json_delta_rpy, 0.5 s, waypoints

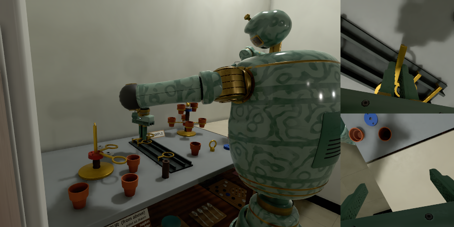R 453 -298 350, 1 0 -100, 100 0 1, 110. L 515 353 89, 1 -1 -100, 88 47 1, 9. Base. Camera -361 701 408, 85 -49 -20, -49 -87 4

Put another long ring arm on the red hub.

{"right": {"position": {"x": -0.1, "y": 0.0, "z": 0.0}}, "left": {"position": {"x": -13.0, "y": 88.4, "z": 25.9}, "rotation": {"roll": 0.0, "pitch": 0.0, "yaw": 36.5}, "grip": 0.00}}
